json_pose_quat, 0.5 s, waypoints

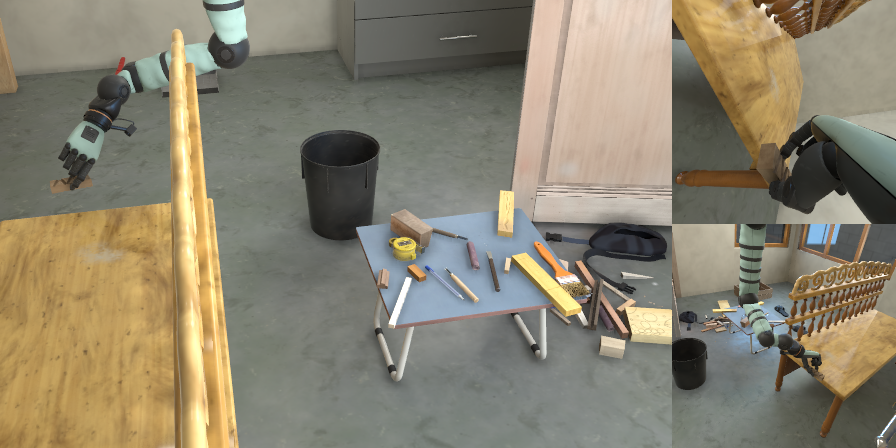R 125 -379 449, 6 -62 -78, 99 -4 11, 12, tips 15 28 124, 22 63 125, 5 45 62, -12 43 55, -28 40 51. Base. Camera 1784 -128 1330, -82 19 -55, 23 97 -2
{"arm": {"position": [0.125, -0.379, 0.449], "rotation": [0.263, 0.691, 0.642, -0.200], "gripper": 0.012, "thumb": [0.015, 0.028, 0.124], "index": [0.022, 0.063, 0.125], "middle": [0.005, 0.045, 0.062], "ring": [-0.012, 0.043, 0.055], "little": [-0.028, 0.040, 0.051]}, "base": [0.000, 0.000, 0.000]}

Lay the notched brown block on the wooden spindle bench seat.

{"arm": {"position": [0.275, -0.353, 0.458], "rotation": [0.295, 0.557, 0.763, -0.146], "gripper": 0.000, "thumb": [0.020, 0.056, 0.114], "index": [0.020, 0.037, 0.114], "little": [-0.027, 0.039, 0.051]}, "base": [0.000, 0.000, -0.001]}
